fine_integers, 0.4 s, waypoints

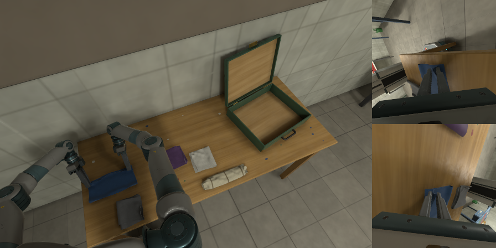R 577 -52 28, -62 5 -79, -79 -1 62, 15. L 564 194 28, -65 -8 -75, 76 -4 -65, 15. Base. Camera 37 -265 1168, 51 -17 -84, -36 -93 -4
57671,-5176,2841,18515,-18589,-6879,1536,56395,19412,2838,-18422,-18284,7694,1538,0,0,0

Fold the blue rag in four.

58450,-5176,2741,19288,-19276,-6018,1530,57215,19400,2739,-19051,-19014,6831,1532,1,-2,1
